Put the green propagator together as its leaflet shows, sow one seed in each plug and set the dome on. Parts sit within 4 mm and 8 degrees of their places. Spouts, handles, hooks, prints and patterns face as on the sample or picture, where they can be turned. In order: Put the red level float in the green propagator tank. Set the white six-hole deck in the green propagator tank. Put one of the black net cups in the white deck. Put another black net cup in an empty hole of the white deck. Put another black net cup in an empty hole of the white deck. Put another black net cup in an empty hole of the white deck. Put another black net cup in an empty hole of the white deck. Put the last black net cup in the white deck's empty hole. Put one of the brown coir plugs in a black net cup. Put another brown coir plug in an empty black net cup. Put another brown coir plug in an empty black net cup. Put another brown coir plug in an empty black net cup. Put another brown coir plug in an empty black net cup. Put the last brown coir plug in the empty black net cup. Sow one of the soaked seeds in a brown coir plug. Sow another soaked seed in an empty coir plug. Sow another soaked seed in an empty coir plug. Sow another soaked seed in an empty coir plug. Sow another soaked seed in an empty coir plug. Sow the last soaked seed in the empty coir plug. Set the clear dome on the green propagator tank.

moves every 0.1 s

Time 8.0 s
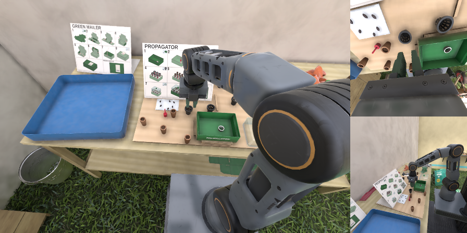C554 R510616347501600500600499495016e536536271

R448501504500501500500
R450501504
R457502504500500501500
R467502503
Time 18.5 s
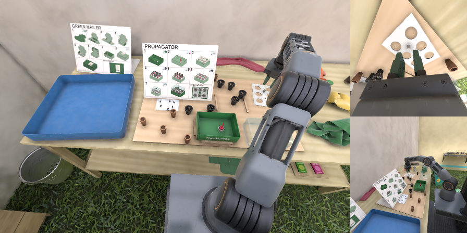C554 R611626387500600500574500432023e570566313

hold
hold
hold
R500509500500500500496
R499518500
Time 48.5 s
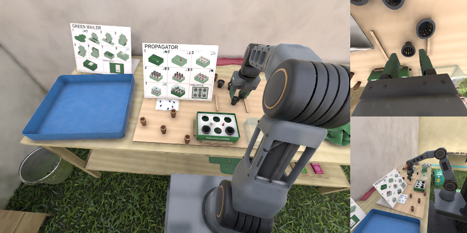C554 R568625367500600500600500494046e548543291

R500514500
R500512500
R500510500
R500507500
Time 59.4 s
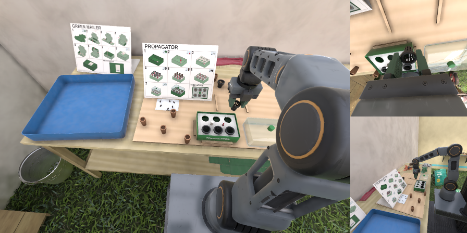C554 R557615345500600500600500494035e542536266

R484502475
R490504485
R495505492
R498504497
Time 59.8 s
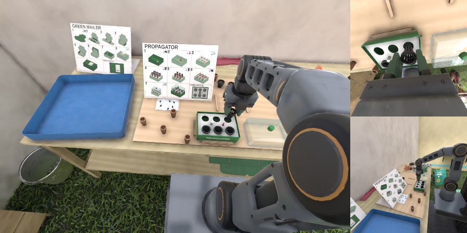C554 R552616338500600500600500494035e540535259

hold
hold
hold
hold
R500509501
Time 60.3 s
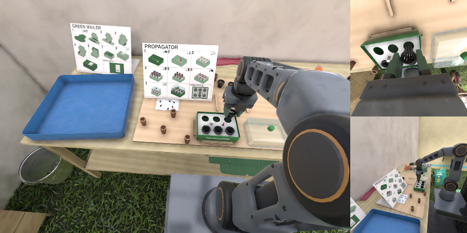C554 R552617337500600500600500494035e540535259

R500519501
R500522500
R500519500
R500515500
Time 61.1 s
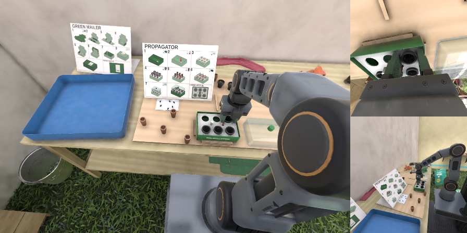C554 R552628337500600499600500494040e541536264

hold
R500495500
R501489502500499500500
R504485510500496500500
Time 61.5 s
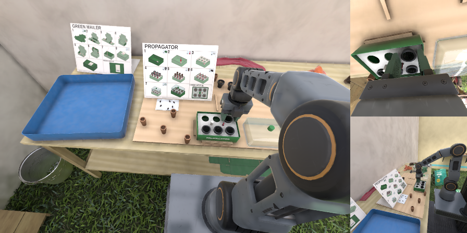C554 R552626337500600499600500494040e541535263

R507486521500492500507
R511490534500488500500
R514494543500484500500
R516498548500482500500
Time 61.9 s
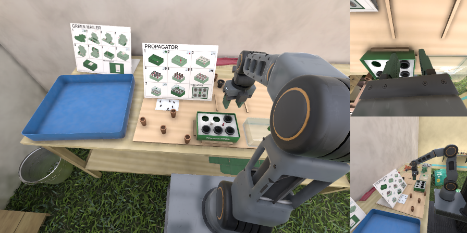C554 R556621351500600499599500512046e543537274

R516500548500482500500
R516500549501482500500
R516500548501482500500
R516501546500483500500
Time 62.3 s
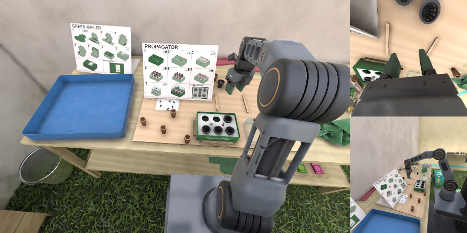C554 R564621374500600499591501541047e547544293

R515501544500484500500
R512501538501486500500
R509502530501489500500
R506504519501493500500
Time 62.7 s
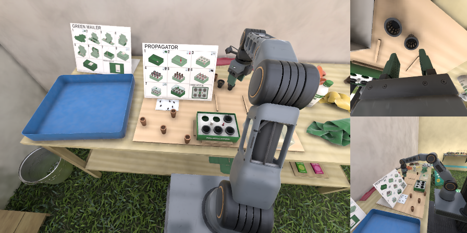C554 R569622389499600499582501558047e551554308

R504506510501496499500
R501504504
R500501502500500500500
R500499500
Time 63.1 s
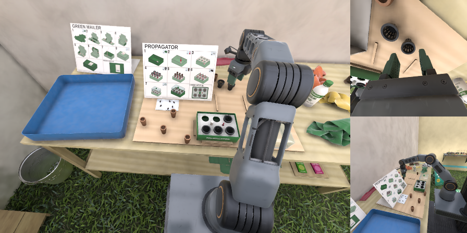C554 R570623391500600499581500559047e552556310

hold
hold
hold
R500506500500500500497
R500512500
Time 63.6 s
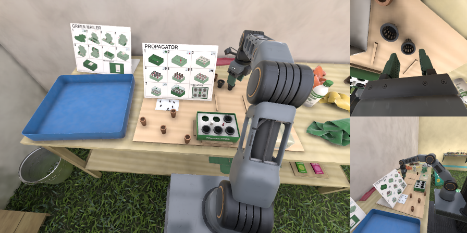C554 R570625391500600499581501559047e552556310

R500515501
R500513500
R500510500
R500507500
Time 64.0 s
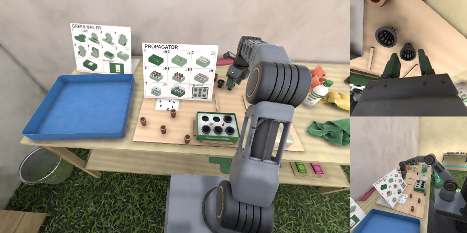C554 R570630391500600499581501559044e552557311

hold
R500501500
R500500500500500500497
hold
hold
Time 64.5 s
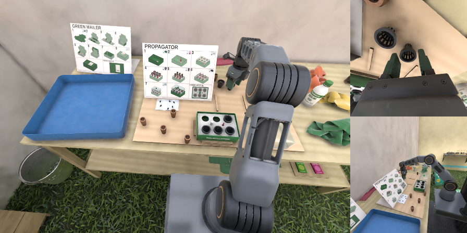C554 R570631391500600499581501559044e552557312

R500500500500500500497
hold
R500500500500500500497
hold
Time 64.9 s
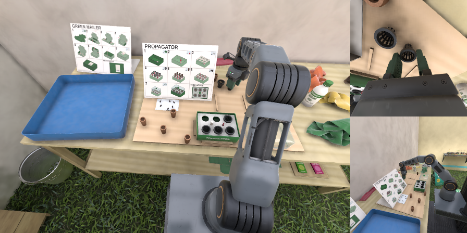C554 R570631391500600499581501559036e552557312

R500499500500500500497
hold
hold
R500500500500500500496
R500500500500500500508
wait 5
R500495500
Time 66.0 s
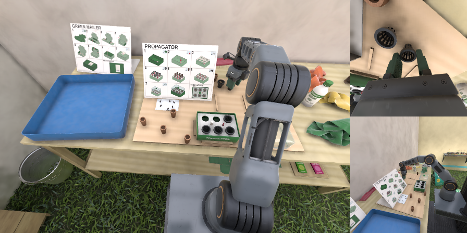C554 R570631391500600499581501559036e552557312

R500489499
R498479497
R494472492500501500500
R484471479500504500500
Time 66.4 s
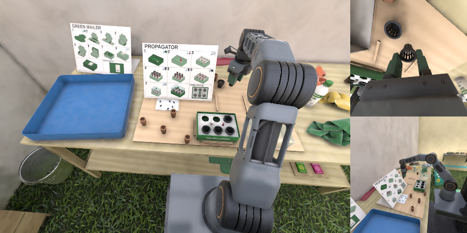C554 R568621388500600499581500558036e551554308

R476476467500506500500
R471485460500507500500
R468493457499508500500
R467498456499508500500
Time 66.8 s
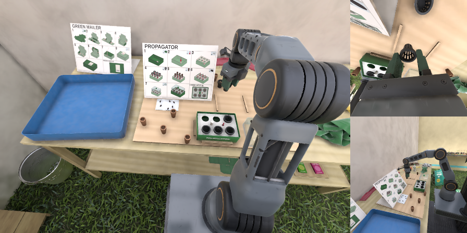C554 R555615371500600500587500549036e545543292

R467500456500508500500
R468500456500508501500
R468500456499508501500
R468501458499508500500
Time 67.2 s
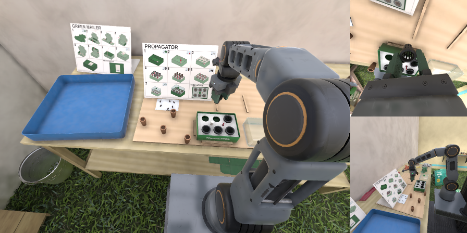C554 R542615355500600500592500539036e541537274

R470501460500508500500
R474501465500507501500
R480502472499505501500
R487504483499503500500
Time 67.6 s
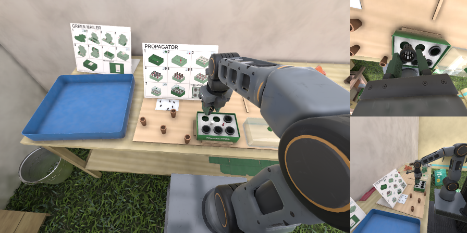C554 R531615338500600500596500530036e540535260

R492506491499502500500
R496504496
hold
hold
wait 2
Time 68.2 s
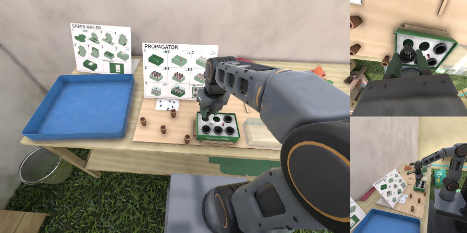C554 R529617337500600499596500528036e540535259

R500510500
R500519501
R500521501
R500519500
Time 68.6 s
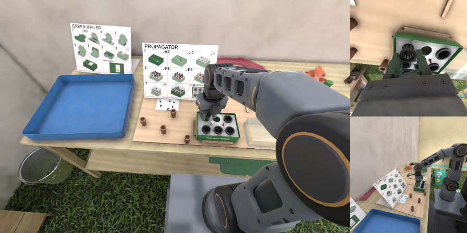C554 R529622337500600499596500528036e540535262

R500515500
R500511500501500500510
R500506500501500500504
hold
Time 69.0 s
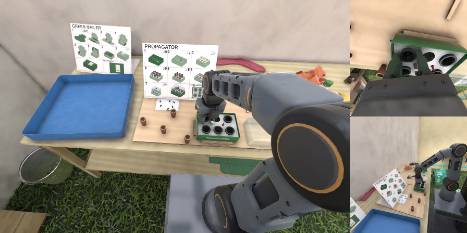C554 R529628337500600500596500528036e539536264

hold
hold
hold
R500499500
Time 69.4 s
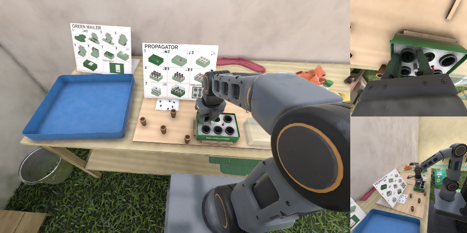C554 R529628337500600500596500528040e539536264

R500494500
R502489501
R507486508500497500500
R514486518500493500507
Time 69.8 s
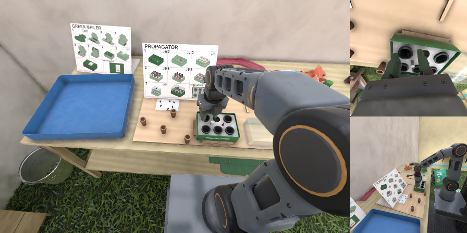C554 R531623340500600500595500532040e540535263

R522490529501489501500
R528495537502486501500
R532498540502485501500
R532499541502484500500
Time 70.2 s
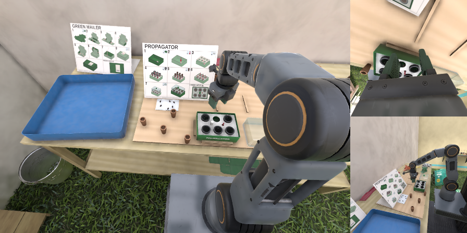C554 R544621355498600502586501550047e541537274

R532500542502484500500
R530500543502484501500
R528500544502484501500
R524501545502485501500
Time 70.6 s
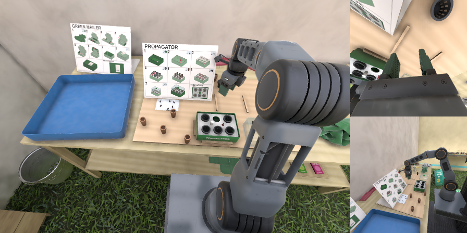C554 R556621374496600503572501570047e545542291

R517501546502486501500
R509500545502486501500
R500501539501489501500
R494502531501492501500
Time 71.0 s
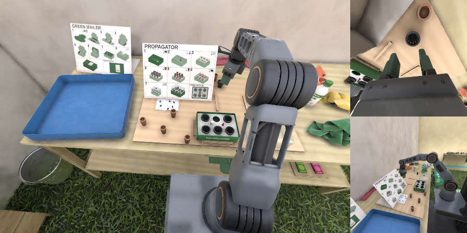C554 R559621390493600504559501581047e548553307

R494504520501495500500
R497506510
hold
R499501501
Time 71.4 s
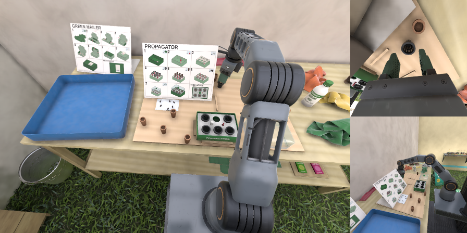C554 R558623396493600504556501583047e548557311

hold
hold
hold
R500507500500499500497
R500513501
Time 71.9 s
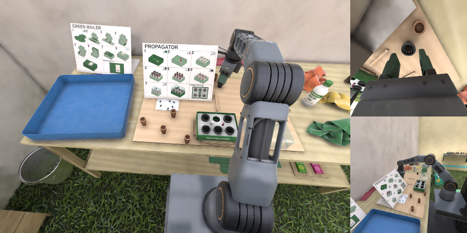C554 R558625396493600504555500584047e548557312

R500515501
R500512500
R500509500
R500507500
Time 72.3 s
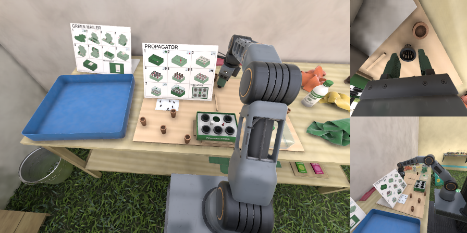C554 R558630396493600504555500584044e549558313

hold
R500501500
R500500500500500500497
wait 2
R500500500500500500496
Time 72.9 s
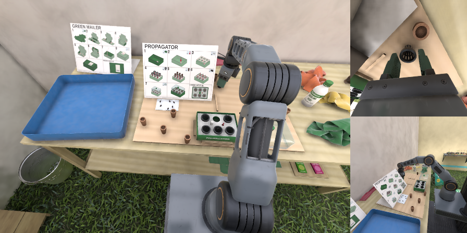C554 R558631396493600504555500584041e549558313

hold
R500500500500500500497
hold
R500500500500500500497
hold
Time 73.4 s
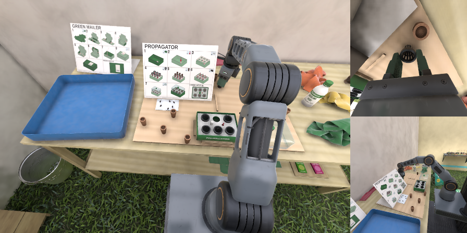C554 R558631396493600504555500584035e549558313

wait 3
R500495500
R501488500
R501478498500501500500
R503470494
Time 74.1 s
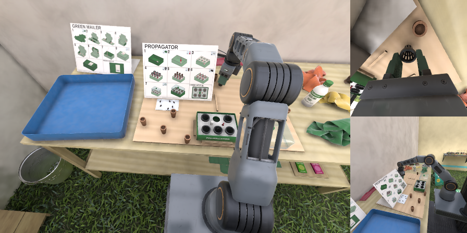C554 R558628396493600504555501584035e548557312

R509469482500502500500
R513475468500504500500
R508485455500507500500
R497495449500508500500
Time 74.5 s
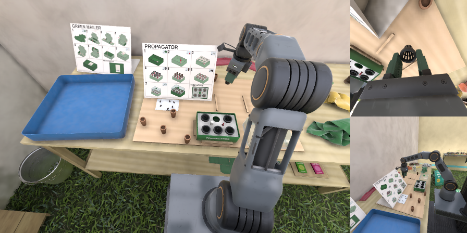C554 R561615383493600505560500580035e548547299

R488500448500509500500
R482500449499509500500
R477500450499509500500
R475501452499508500500
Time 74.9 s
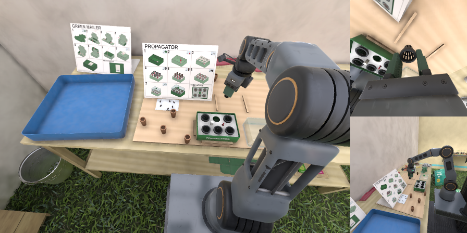C554 R554615361494600506571500571035e544538278

R475501453500508500500
R476501456500508500500
R479501462499507501500
R483502470499505501500
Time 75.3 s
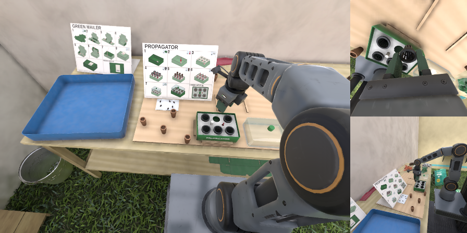C554 R545615342495600507578500562035e540535260

R489504480499504500500
R494505489
hold
R499501499
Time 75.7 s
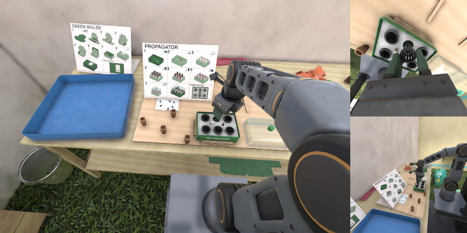C554 R541617336495600506580500560035e540535254

hold
hold
hold
R500509500
R500517501
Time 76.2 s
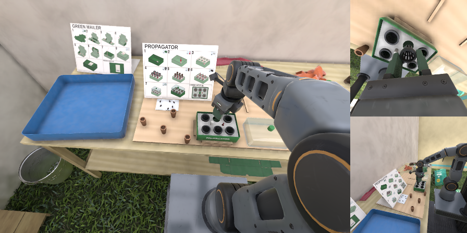C554 R541618336495600506580500560035e540535255

R499517501
R499513500501500500505
R500507500
hold
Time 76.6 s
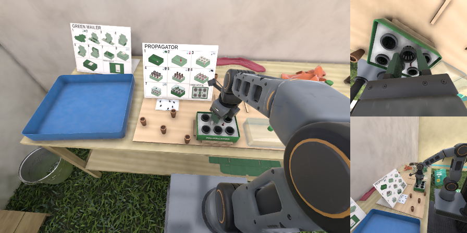C554 R541624337495600507580500560035e540535257

hold
R500499500
R500494500
R499489499
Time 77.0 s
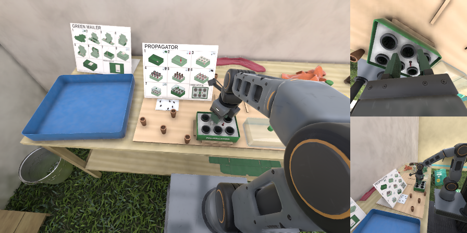C554 R541623337495600507580500560040e540535257

R492487495499497500500
R484487490498492499497
R475490484498488499500
R468494479498485499500
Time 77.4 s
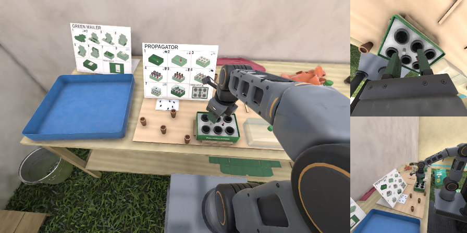C554 R534618333496600505574500568037e541536251

R464498477498483498500
R463500477498482498500
R465502478498483498500
R468503479498485498500
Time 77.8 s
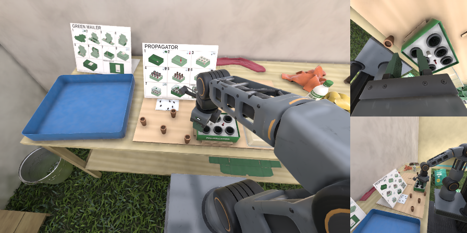C554 R521617324498600502557500583037e544536247

R473505483499487499500
R478507486499490500500
R486509491499494500500
R494509496499497500500
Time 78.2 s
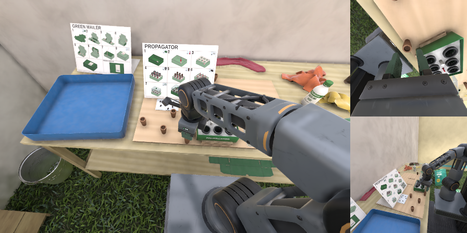C554 R510620317500600500541500591037e546536248

R498506499
hold
hold
hold
hold
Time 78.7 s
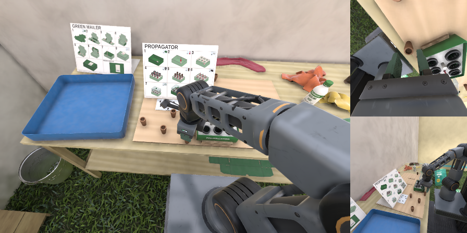C554 R509622316500600499540500592037e546536248

R501506500500500500495
R501512500
R500514500
R500513501
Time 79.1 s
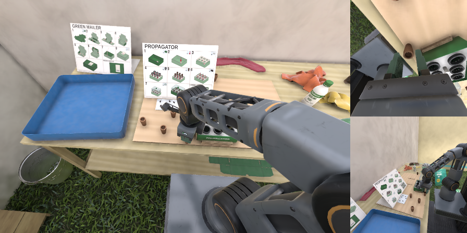C554 R509626316500600499540500592032e544536250

R500510500
R500507500
hold
R500501500
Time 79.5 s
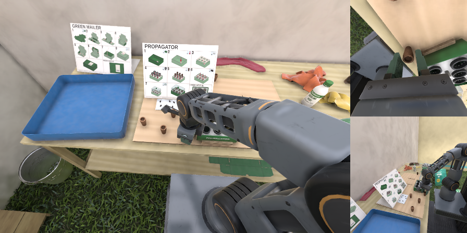C554 R509629316500600499540500592032e544536252

R500500500500500500494
hold
hold
hold
hold
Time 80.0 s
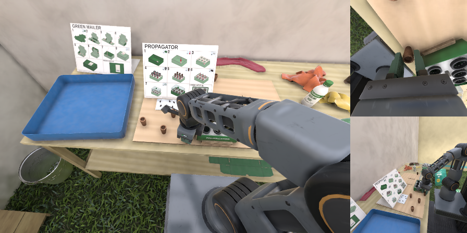C554 R509629316500600499540500592026e543536252

hold
R500500500500500500497
hold
hold
hold
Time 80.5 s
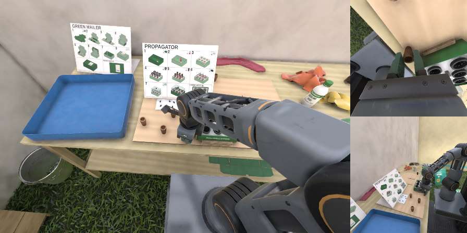C554 R509629316500600499540500592024e543536252

R500495500
R501489500
R503479500
R508471501500501500500
